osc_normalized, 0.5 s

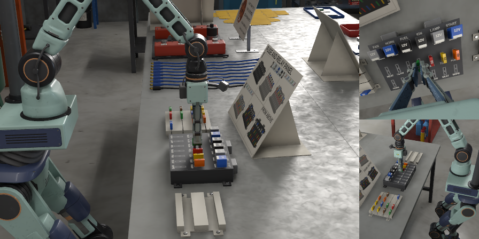R 482 -16 890, 0 0 -100, -1 -100 0, 8. Base. Camera 387 -1618 1558, 2 93 -36, 100 -4 -3

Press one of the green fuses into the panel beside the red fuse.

[-0.003, -0.006, -0.142, 0.000, 0.000, 0.000, 1.00, 0.000, 0.000, 0.000]
